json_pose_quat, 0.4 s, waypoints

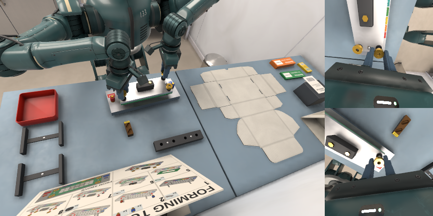R 405 -132 951, -1 2 -100, 69 -73 -2, 27. L 358 67 951, 0 1 -100, -97 25 0, 27. Base. Camera 769 -238 1440, -43 36 -83, 45 88 16
{"right": {"position": [0.405, -0.132, 0.951], "rotation": [0.010, -0.929, -0.370, -0.001], "gripper": 0.027}, "left": {"position": [0.358, 0.067, 0.951], "rotation": [0.003, -0.612, 0.791, 0.004], "gripper": 0.027}, "base": [0.000, 0.000, 0.000]}

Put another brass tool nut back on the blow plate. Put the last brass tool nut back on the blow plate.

{"right": {"position": [0.406, -0.131, 0.939], "rotation": [0.011, -0.902, -0.432, 0.000], "gripper": 0.015}, "left": {"position": [0.358, 0.069, 0.943], "rotation": [-0.001, -0.699, 0.715, 0.002], "gripper": 0.015}}
